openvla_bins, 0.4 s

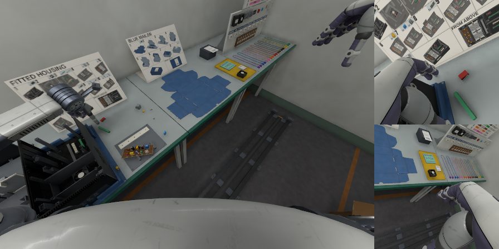R 391 -201 344, 0 58 81, 0 -81 58, 96, tips 15 -12 123, 21 106 124, 4 106 125, -13 107 122, -28 104 102. L -478 -38 633, 1 58 81, 80 48 -35, 91, tips 15 6 124, 24 -100 125, 6 -100 126, -10 -40 66, -21 -39 60. Base. Head 0 54. Camera 614, 0 -58 -81

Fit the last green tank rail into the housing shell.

128 128 128 128 128 128 255 128 128 128 128 128 128 128 128 128 128 128 128 128 128 128 133 146 168 127 108 99 242 128 128 128 128 128 128 128 128 128 128 128 128 128 128 128 128 128 128 128 128
